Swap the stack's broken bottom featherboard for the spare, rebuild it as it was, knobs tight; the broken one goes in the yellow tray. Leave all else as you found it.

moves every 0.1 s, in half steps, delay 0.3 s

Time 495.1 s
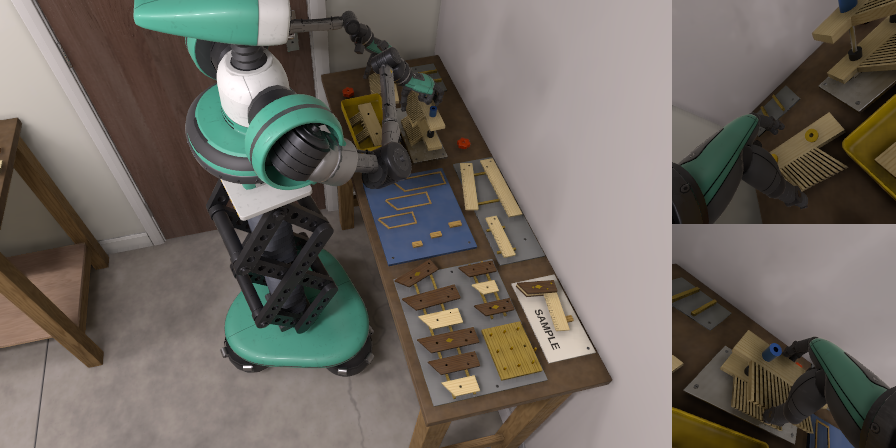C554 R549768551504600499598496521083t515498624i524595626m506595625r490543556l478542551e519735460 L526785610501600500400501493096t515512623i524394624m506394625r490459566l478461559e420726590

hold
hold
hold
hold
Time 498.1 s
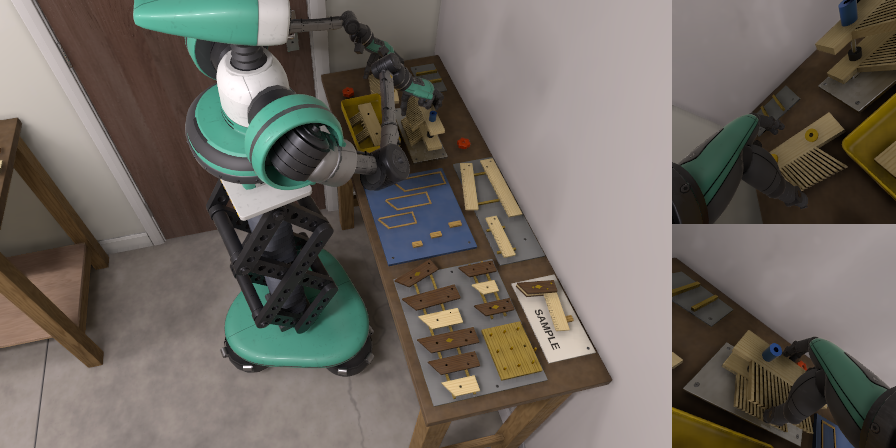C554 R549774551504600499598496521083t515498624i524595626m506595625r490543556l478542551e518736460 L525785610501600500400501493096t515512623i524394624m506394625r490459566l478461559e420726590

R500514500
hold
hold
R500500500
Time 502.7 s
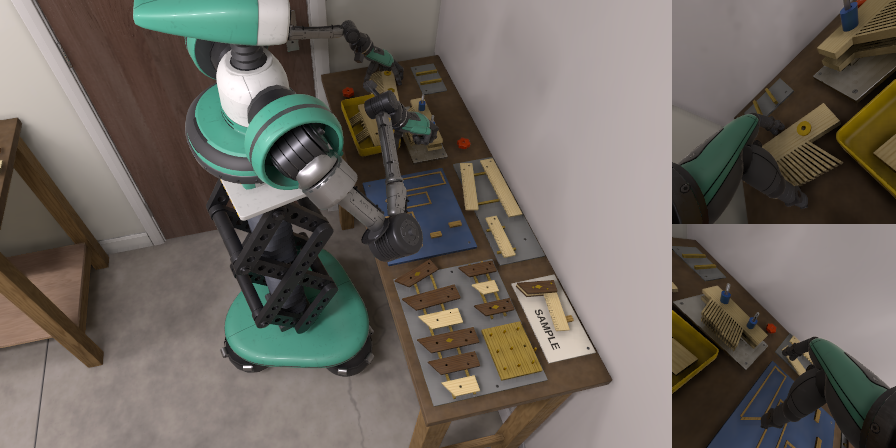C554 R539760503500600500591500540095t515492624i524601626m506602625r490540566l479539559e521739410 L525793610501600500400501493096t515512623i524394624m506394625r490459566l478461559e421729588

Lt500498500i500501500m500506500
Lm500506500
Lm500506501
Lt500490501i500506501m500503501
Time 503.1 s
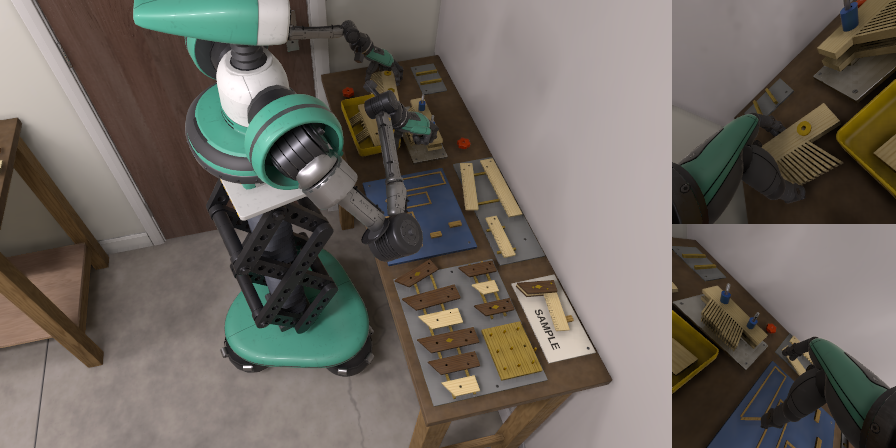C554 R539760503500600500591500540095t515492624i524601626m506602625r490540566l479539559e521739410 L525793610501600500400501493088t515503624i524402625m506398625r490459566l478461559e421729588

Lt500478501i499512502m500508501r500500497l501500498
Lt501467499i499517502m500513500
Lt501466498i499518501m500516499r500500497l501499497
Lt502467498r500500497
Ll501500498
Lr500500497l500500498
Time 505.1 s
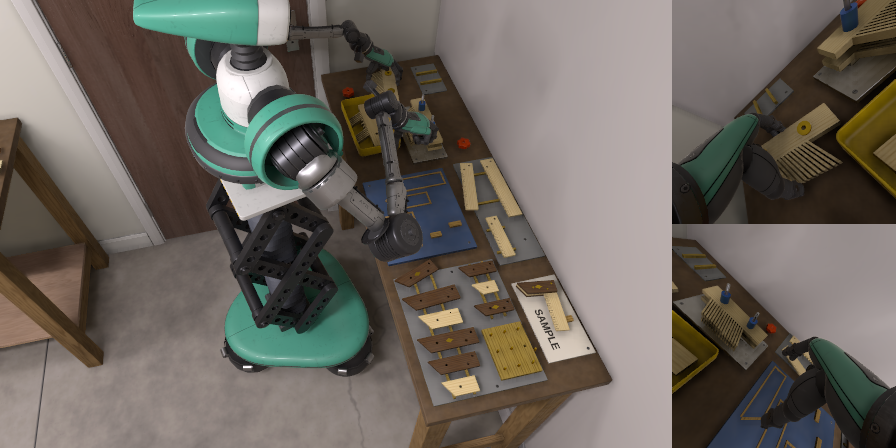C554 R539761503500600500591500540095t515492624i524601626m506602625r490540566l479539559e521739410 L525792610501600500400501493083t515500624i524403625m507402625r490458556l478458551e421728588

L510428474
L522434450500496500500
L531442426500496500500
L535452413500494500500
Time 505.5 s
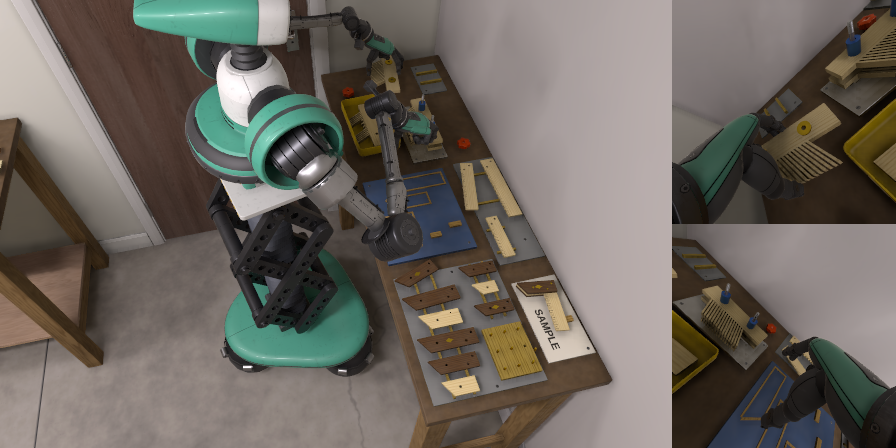C554 R539760503500600500591500540095t515492624i524601626m506602625r490540566l479539559e521739410 L526779610501600500400501492083t515500624i524403625m507402625r490458556l478458551e419724590

L536454411500494500500
L537462407500494500500
L538468405500494500500
L538476405498492499500t503467498i499518502m499515500r500499500
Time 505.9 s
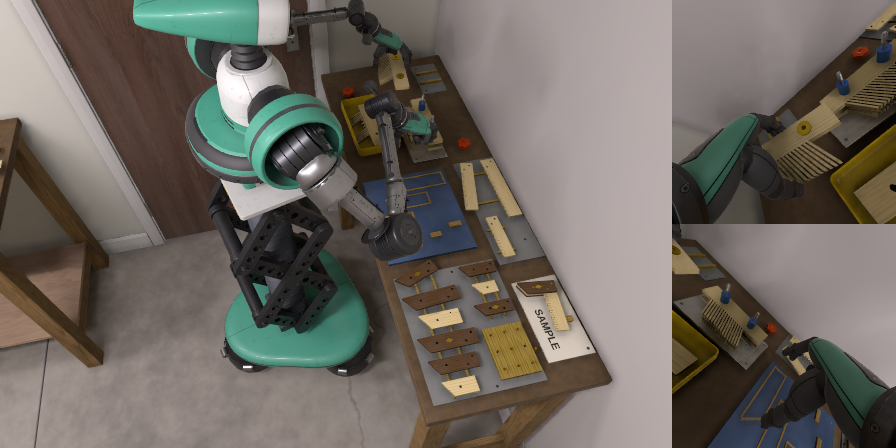C554 R539761503500600500591500540095t515492624i524601626m506602625r490540566l479539559e521739410 L531767596501600500401501489083t515500624i524403625m507402625r490458556l478458551e422724591

L538480405498492499500
L538486403500494500500
L538490405500494500500
L535496414501494498500e556514469
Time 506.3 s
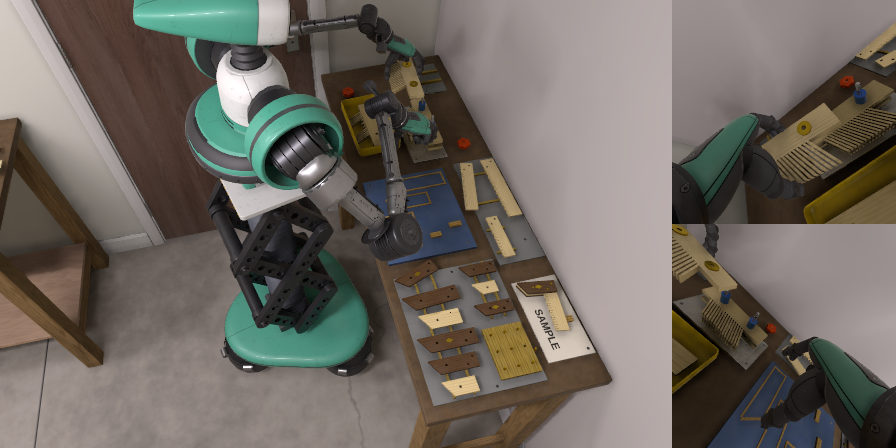C554 R539760503500600500591500540095t515492624i524601626m506602625r490540566l479539559e521739410 L539760576501600500401501484083t515500624i524403625m506402625r490457556l478458551e432728587

L528504429501496498500
L517516453500496500500
L510524476498498499500
L502520492
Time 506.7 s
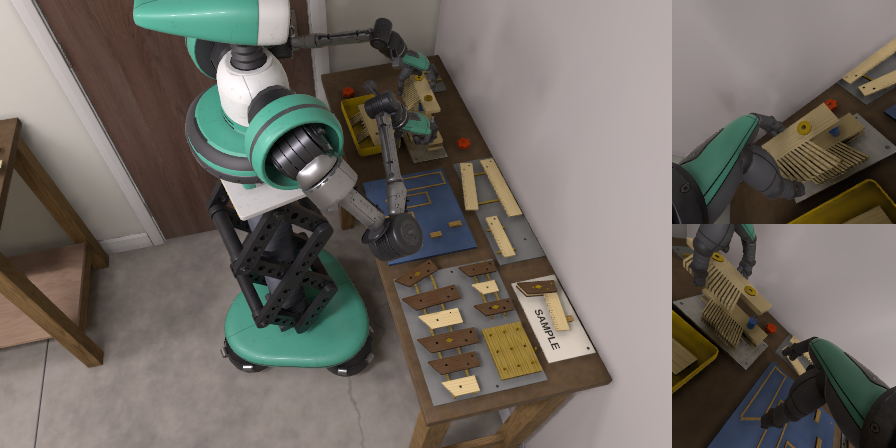C554 R539761503500600500591500540095t515492624i524601626m506602625r490540566l479539559e521739410 L547758557502600500402502479083t516500624i524402625m506402625r490457556l478458551e445732580

L501512498
hold
hold
hold
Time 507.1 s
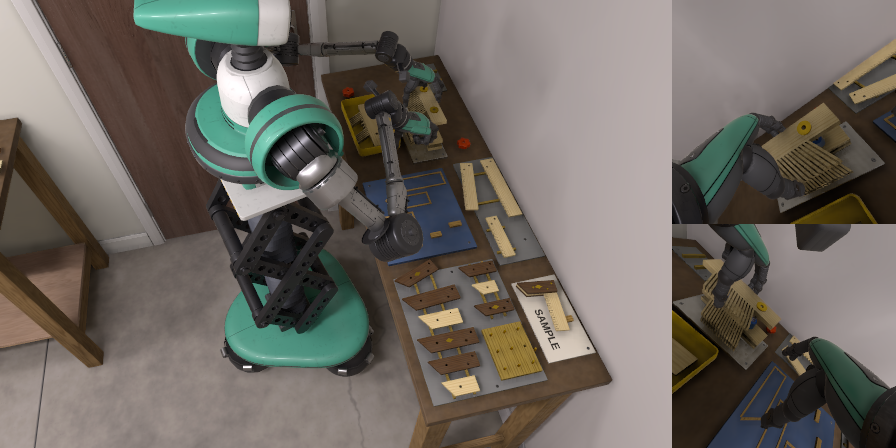C554 R539760503500600500591500540095t515492624i524601626m506602625r490540566l479539559e521739411 L550762550502600500403502477083t516500624i524402625m506402625r490457556l478458551e449734577

L498500499500502500500
hold
L497502501498502499500t501467497i499519501
L498504499
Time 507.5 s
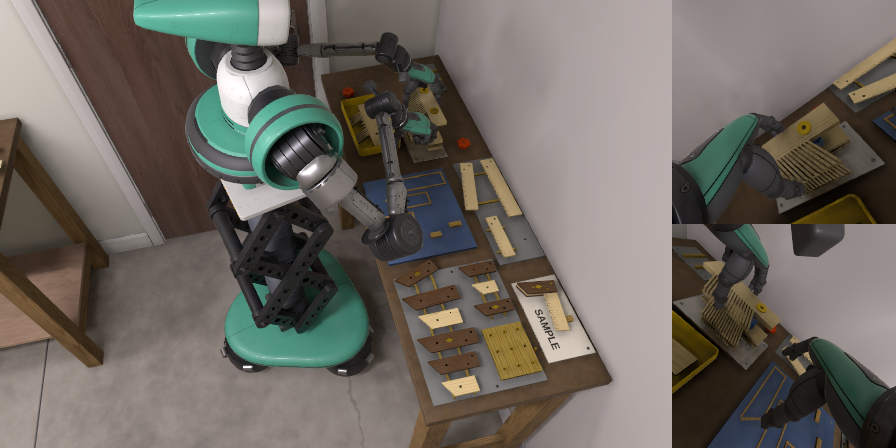C554 R539760503500600500591500540095t515492624i524601626m506602625r490540566l479539559e521739410 L550763550502600499403502477083t516500624i524402625m506402625r490457556l478458551e448735577

L498506499
L501506498
L500506500
L500506500
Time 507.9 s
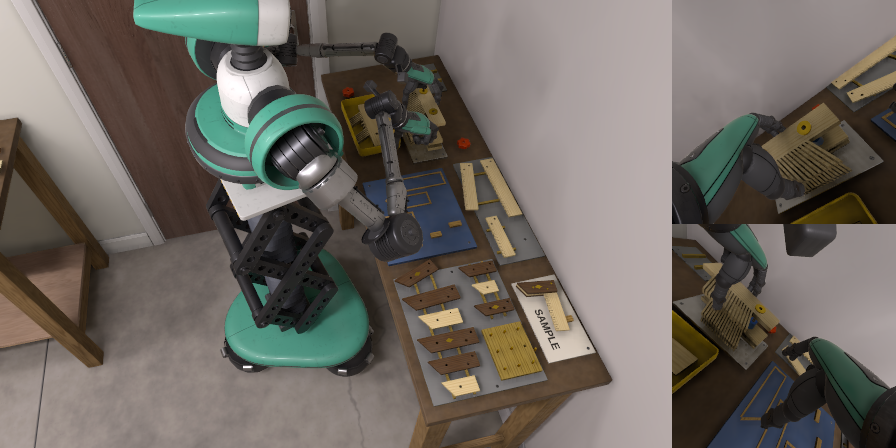C554 R539761503500600500591500540095t515492624i524601626m506602625r490540566l479539559e521739410 L550764550502600499402502479083t516500624i524403625m506402625r490457556l478458551e448735577

hold
hold
hold
Lt500468498m500515499
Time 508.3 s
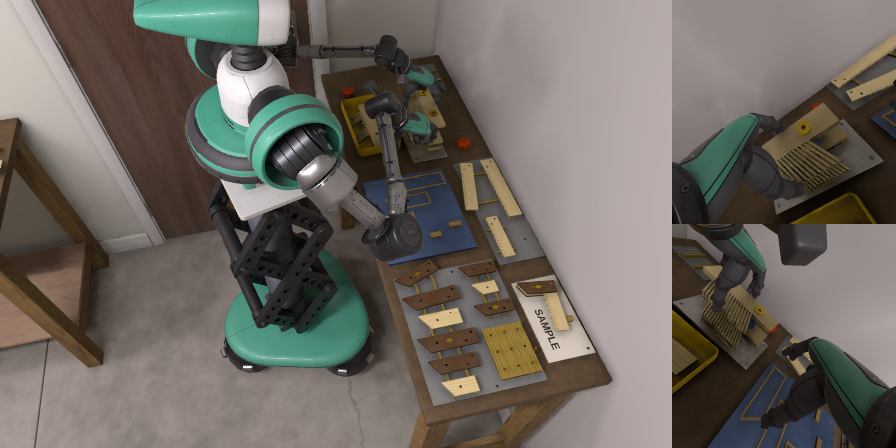C554 R539761503500600500591500540095t515492624i524601626m506602625r490540566l479539559e521739410 L550766550502600499402502479083t516500624i524403625m506402625r490457556l478458551e447735577

hold
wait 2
L498500499
L496504499
L496508499
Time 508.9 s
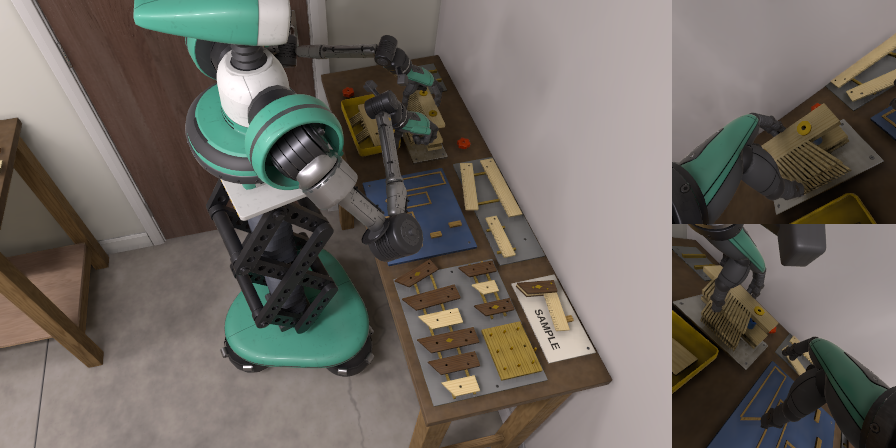C554 R539761503500600500591500540095t515492624i524601626m506602625r490540566l479539559e521739410 L550766550502600499402502479083t515500624i524403625m506402625r490457556l478458551e447735577

L498510499
L498510499
L498508499
hold
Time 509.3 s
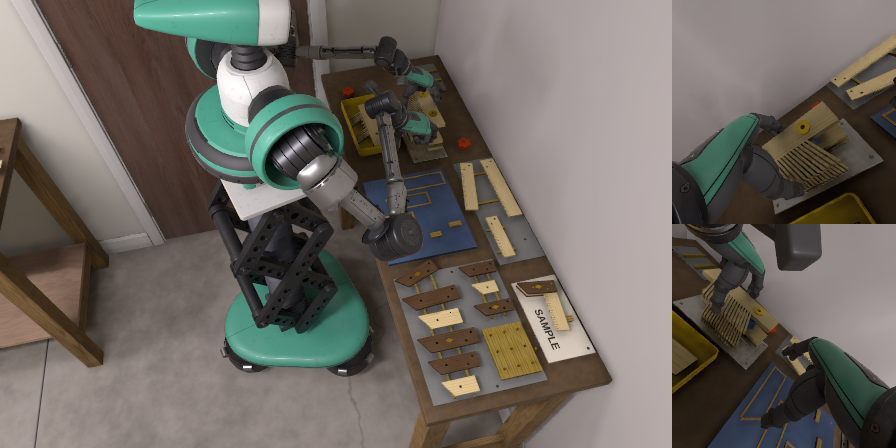C554 R540761503500600500591500540095t515492624i524601626m506602625r490540566l479539559e521739410 L550767550502600499402502478083t515500624i524402625m506402625r490457556l478458551e447736576

L500502500
L500504500
L500506500
L500504500
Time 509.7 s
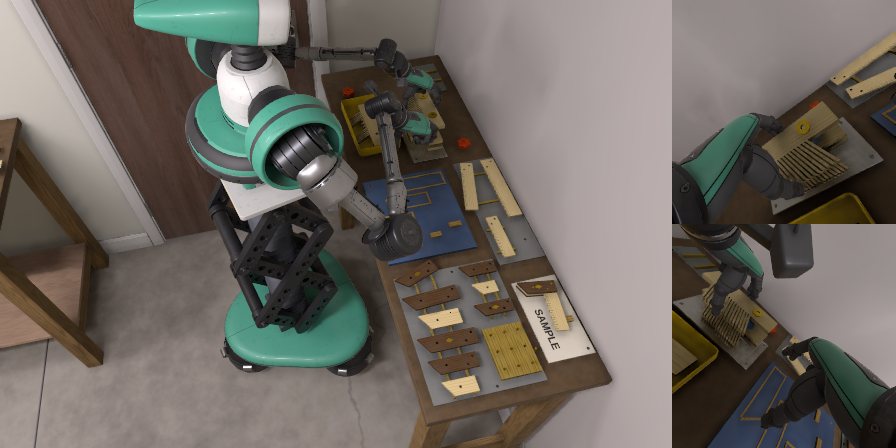C554 R539761503500600500591500540095t515492624i524601626m506602625r490540566l479539559e521739410 L550768550502600499402502478083t515500624i524403625m506402625r490457556l478458551e446736576

L500504500
hold
hold
hold
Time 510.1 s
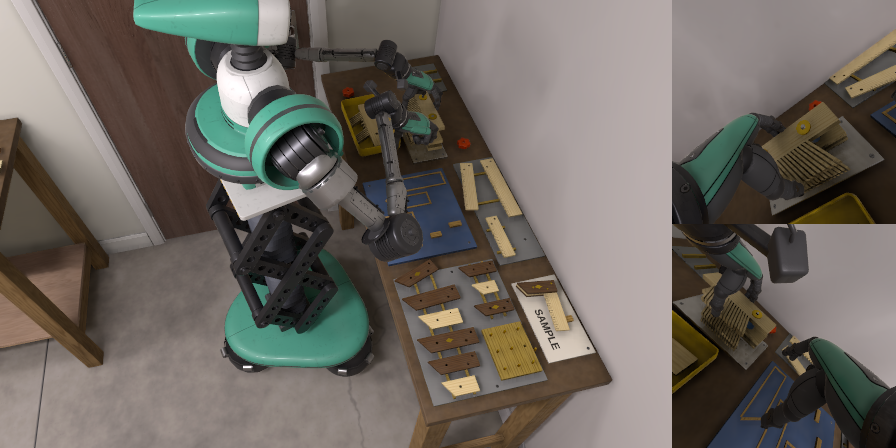C554 R539760503500600500591500540095t515492624i524601626m506602625r490540566l479539559e521739410 L550769550502600499402502478083t515500624i524403625m506402625r490457556l478458551e446736576

L499498504
L498498506
L501498498
L501498490
L504498495t502467498
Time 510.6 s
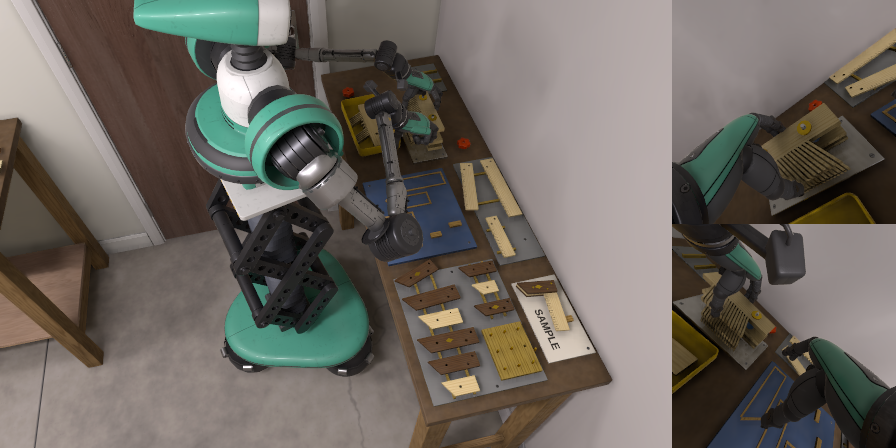C554 R539761503500600500591500540095t515492624i524601626m506602625r490540566l479539559e521739410 L550770550502600498402502479083t515500624i524403625m507402625r490457556l478458551e446737576

L503498503
L497498503
L491498501
L496498501
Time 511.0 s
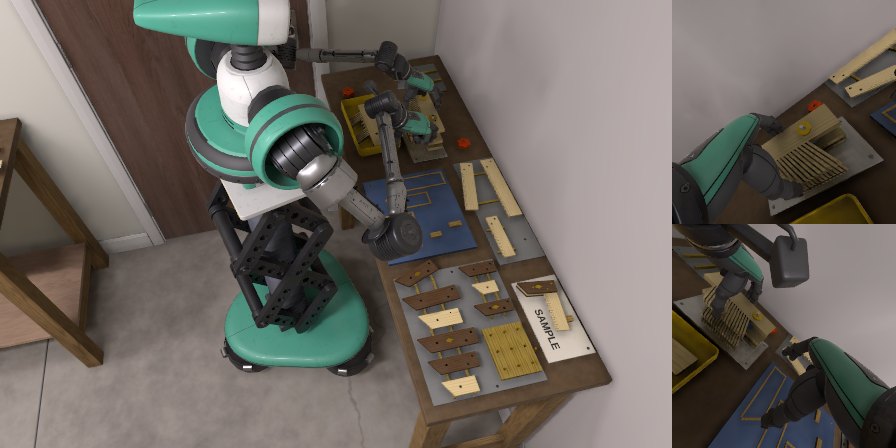C554 R539760503500600500591500541095t515492624i524601626m506602625r490540566l479539559e521739411 L550770550502600499402502478083t515500624i524403625m506402625r490457556l478458551e447737575

L502498501
hold
hold
hold
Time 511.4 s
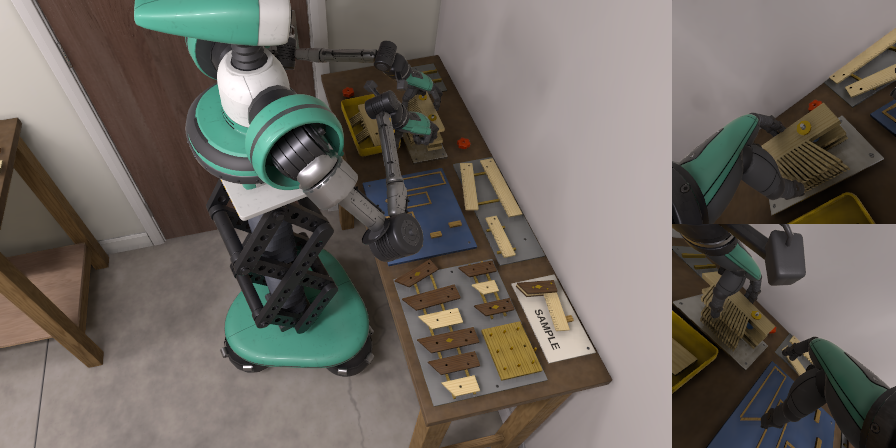C554 R540761503500600500591500540095t515492624i524601626m506602625r490540566l479539559e521739410 L550770550502600499402502478083t516500624i524402625m506402625r490457556l478458551e446737576

hold
L500504500
L498508499
L498510499
L500508500
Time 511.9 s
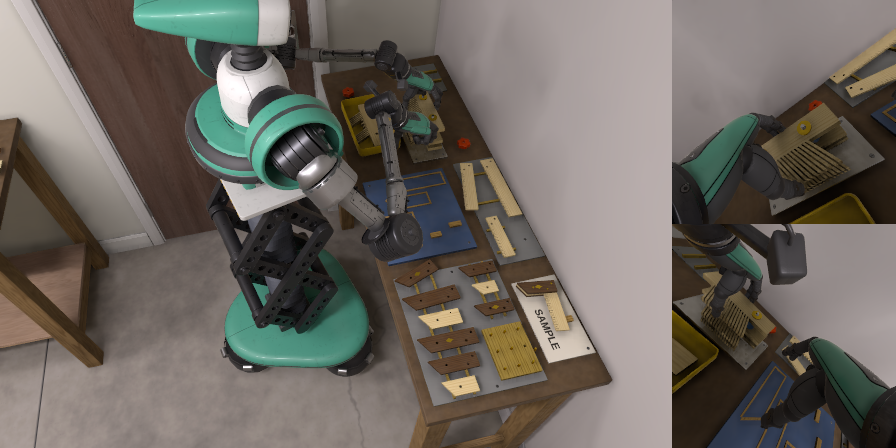C554 R539761503500600500591500540095t515492624i524601626m506602625r490540566l479539559e521739410 L550770550502600499402502479083t516500624i524402625m506402625r490457556l478458551e446737576

hold
hold
hold
Rt500508501i500497500m500494500 Lt500484500i499509501m500508500
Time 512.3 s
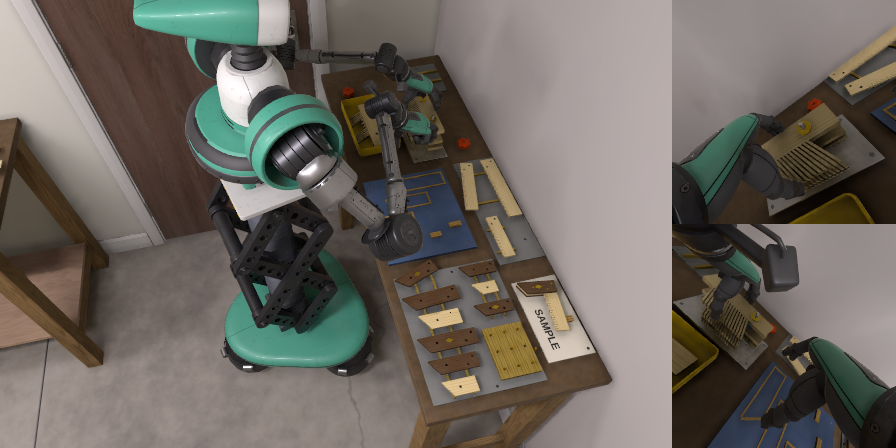C554 R539760503500600500591500540095t515492624i524601626m506602625r490540566l479539559e521739410 L550772550502600499402502479083t516500624i524402625m506402625r490457556l478458551e446737575

Rt500514501i500492500m500489500 L498498499t501500500i500501500m500501500
Rt499514500i500491499m500488500 Lt500501500i500499500m500499500
Rt499511500i500491499m500488500 Lt500501500i500498500m500498500
Rt500511500i500490500m500488500 L500498500t500501500i500498500m500498500
Rt500507500i500488500m500495500 Lt500502500i500498500m500497500
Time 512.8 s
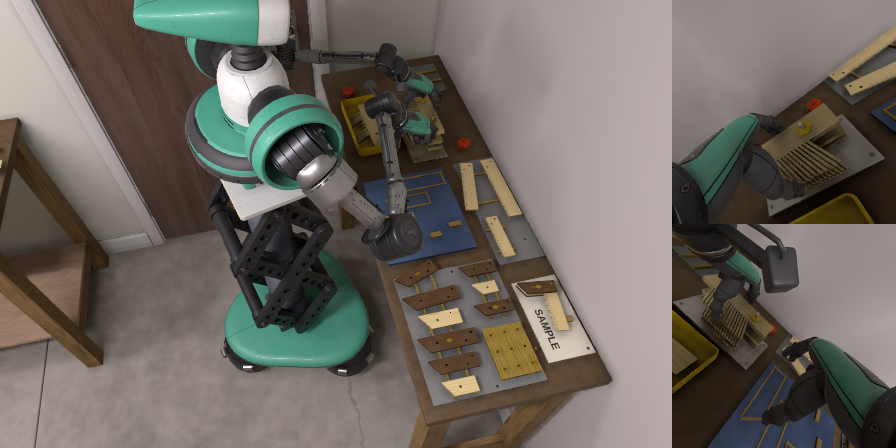C554 R539760503500600500591500540084t516498625i524597626m506596625r490540566l479539559e521739410 L550772550502600499402502479084t516501624i524402625m506402625r490457556l478458551e446737575

Rt500505500i500495500m500495500 Lt500506500i500497500m500496500r500502503l501502502
Ri500496500 L500496500t499504500i500500501m500498500r500503504l501502503
Rt500503500m500497500 L500480500m500501500r500502507l501502505
Rt501512499i500494500m500494499r500500498l500501498 L497460503m500503500l500501504
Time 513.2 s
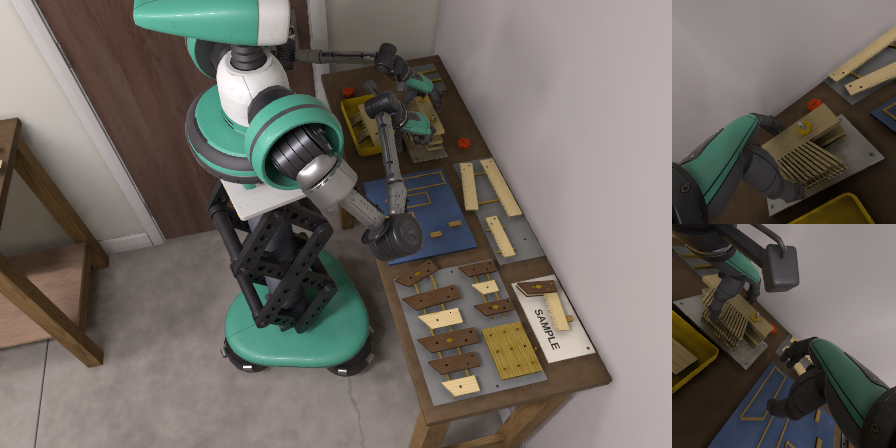C554 R539760503500600500591500540056t515512625i524584626m506582625r490540566l479539559e521739410 L550772550502600499402502479089t516503624i524399625m506399625r490457556l478458551e446737575

Rt500502500i500498500m500498500r499500500l500501500 L480448519r500501503
R502500501t500497500m500501500r500500501l500500501 L459450538i500501500r500500502l500500502
R517502512500502500500 L437468556502500501500r500500502e438474544
R534504525500506500500t500496500i500501500 L425490567r500500502l501500502e419472546
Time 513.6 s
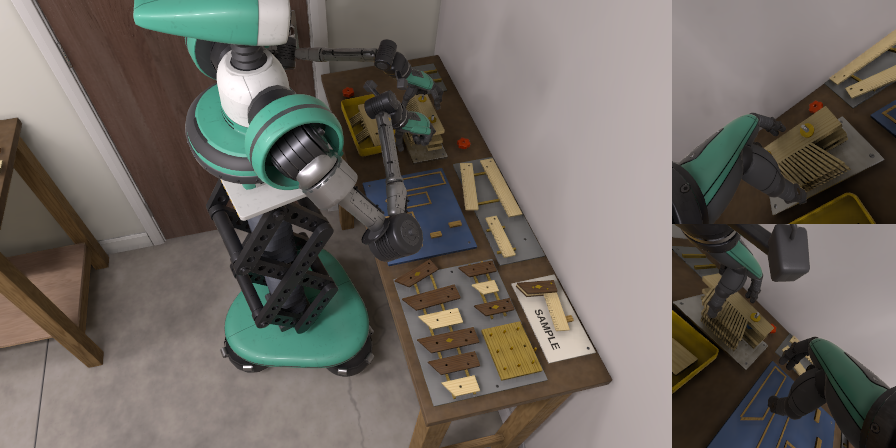C554 R539761503500600500591500540048t515517624i524580626m506579625r490540565l479539559e521739410 L550767550502600499402502479094t515507624i524399625m506398625r490459562l479461556e446736576

R553506539500508500500 L421510574499500502500r500500502e405470542
R567508548499510497500 L423522574e403466535
R578508553499512497500 L424528571499500502500l500500501
R582508554501512498500 L424534569501500503500
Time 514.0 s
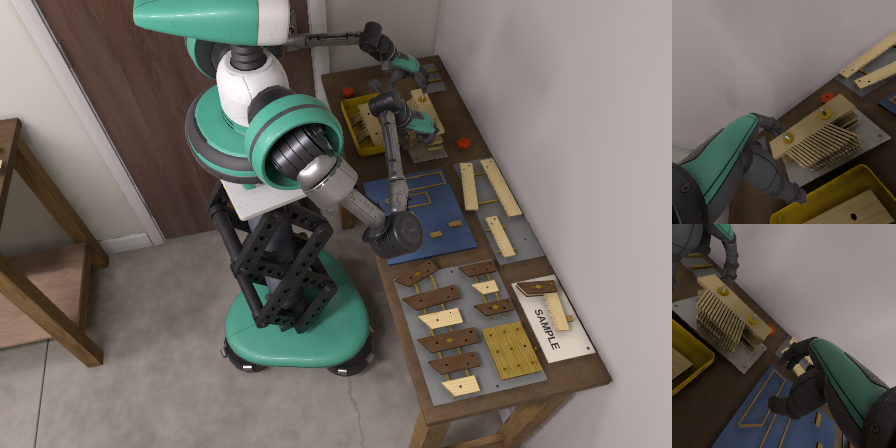C554 R543761506500600500592500539050t515514624i524579626m506580625r490540566l479539560e522739413 L538760561503600500402503478093t515507624i524400626m506399625r490460565l479461558e434731584

R585508558501512498500e518482564 L424538569
R587508558501512498500e519476569 L424538569
R590510561501512498500e516474576 L424538569499500502500
R590516561501514498500e511472579 L427542567
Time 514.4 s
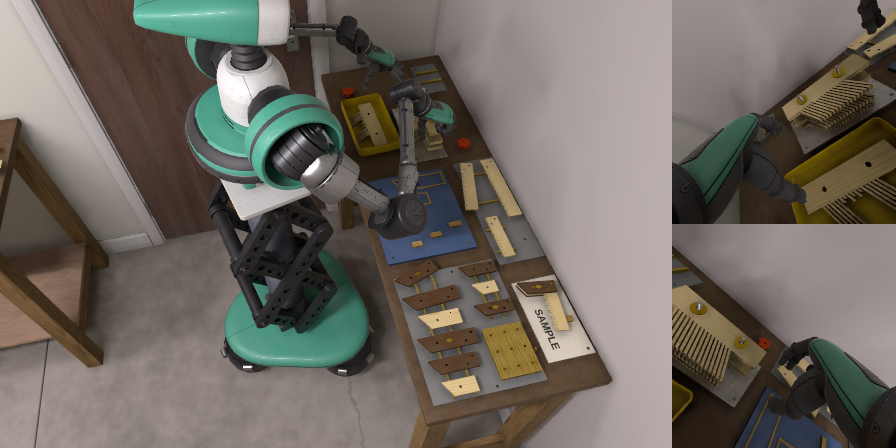C554 R558763516500600499595501531051t515514624i524579626m506580625r490540566l479539560e525738426 L521766576501600500402501478093t515507624i524400625m506399625r490460566l479461559e414723591

R576530553501512498500 L432542563
R553548537503508499500 L441542555
R528566517 L459540538
R511572504 L477534520
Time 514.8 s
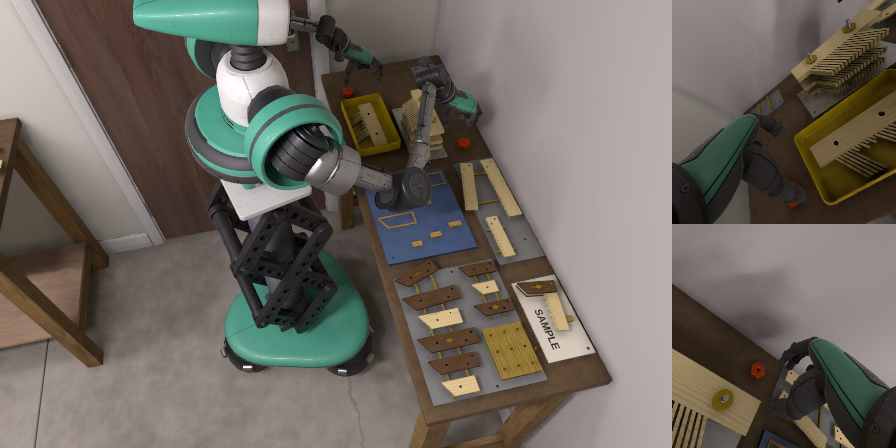C554 R576766529499600499597501523051t515514624i524579626m506580625r490540566l479539560e529733442 L506775590501600500402501479093t515507624i524400625m506399625r490460566l479461560e399707594

R503564499501500498500 L490522505502498501500
R501548498 L496510501
R498528499 L501504498
R497512501
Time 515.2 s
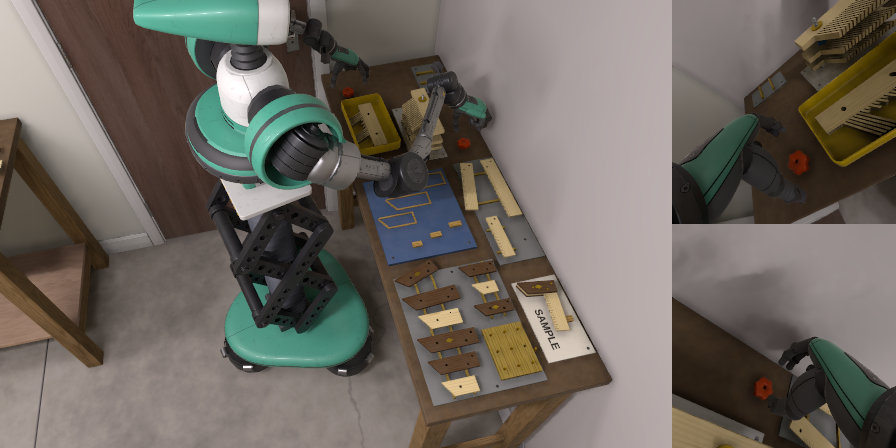C554 R583778535499600500598501519051t515514624i524579626m506580625r490540566l479539560e527732449 L497783599501600500402501479093t515507624i524400625m506399625r490460566l479461560e395699594

R500504500 L500500500
hold
hold
hold
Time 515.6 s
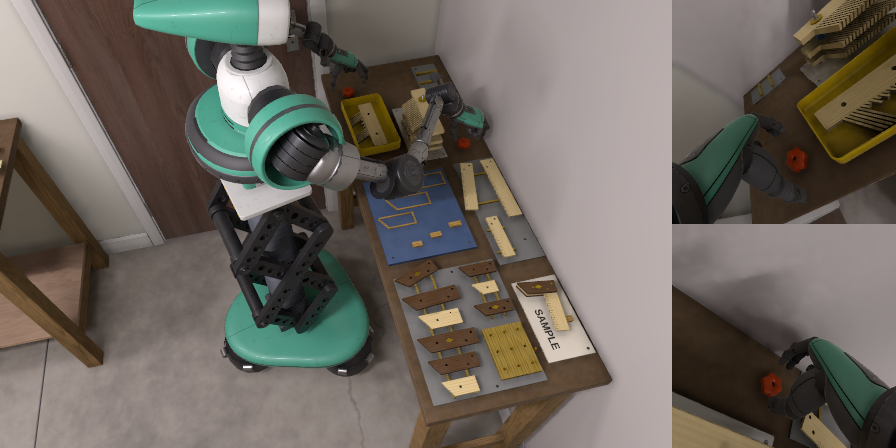C554 R583785534500600500598500519051t515514624i524579626m506580625r490540566l479539560e525734450 L496785599500600501402501478093t515507624i524400625m506399625r490460566l479461560e395700594

R498514499 L500500500t500493500i500505500m500506500
R496528499 L500502500t500487500i500511500m500512500
R496534499 Lt500487500i500511500m500513500
R499528497 L501504498t500488500i500511500m500512500
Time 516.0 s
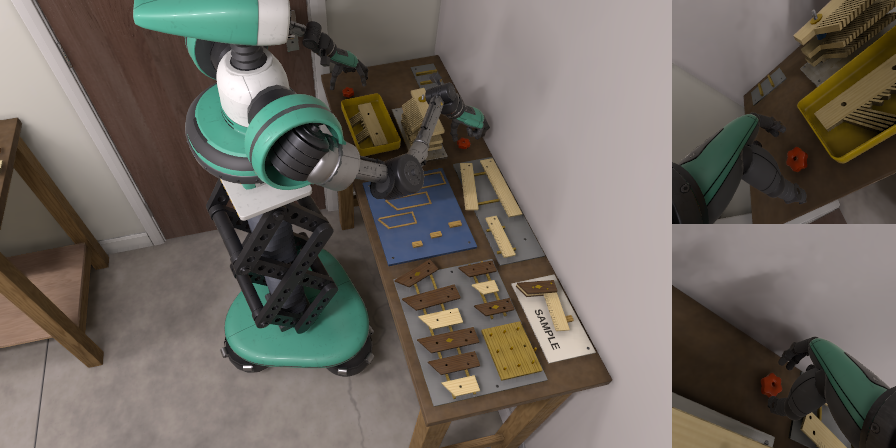C554 R583785535500600500598500519051t515514624i524579626m506580625r490540566l479539560e525734450 L496784599500600501402501478092t515507624i524400626m506400625r490460566l479461560e395700594

R499518497 L501516498499502502500t500494500i500511500m500511500
R499508497502498501500 L500526500t500494500i500504500m500505500
R500504500 L500528500498502499500t500495500i500504500m500504500
L500526500498502499500i500501500m500501500
